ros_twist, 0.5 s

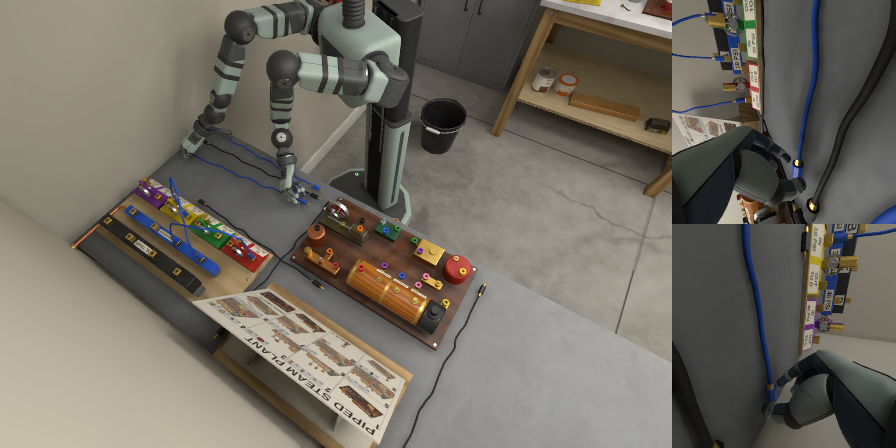R 660 -187 18, 34 -55 -76, 85 53 0, 14, tips 13 21 105, 13 58 105, 5 36 62, -9 34 55. L 403 222 19, -35 55 -76, -85 -53 1, 13, tips 13 -21 104, 12 -58 105, 5 -36 63, -9 -34 56. Base. Camera 608 904 994, -22 -47 -86, -86 50 -5

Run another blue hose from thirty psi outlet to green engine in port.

right_twist: {linear: {x: 0.000, y: 0.000, z: -0.014}, angular: {x: 0.00, y: 0.00, z: 0.00}}
right_gripper: {position: 0.008}
right_thumb: {thumb_x: 0.001, thumb_y: 0.010, thumb_z: 0.000}
right_index: {index_x: 0.000, index_y: -0.008, index_z: 0.000}
right_middle: {middle_x: 0.000, middle_y: 0.000, middle_z: 0.000}
right_ring: {ring_x: 0.000, ring_y: 0.000, ring_z: 0.000}
left_twist: {linear: {x: 0.002, y: 0.001, z: -0.016}, angular: {x: 0.00, y: 0.00, z: 0.00}}
left_gripper: {position: 0.009}
left_thumb: {thumb_x: 0.000, thumb_y: -0.008, thumb_z: 0.000}
left_index: {index_x: 0.000, index_y: 0.010, index_z: 0.000}
left_middle: {middle_x: 0.000, middle_y: 0.000, middle_z: 0.000}
left_ring: {ring_x: 0.000, ring_y: 0.000, ring_z: 0.000}
cmd_vel: {linear: {x: 0.000, y: 0.000}, angular: {z: 0.000}}
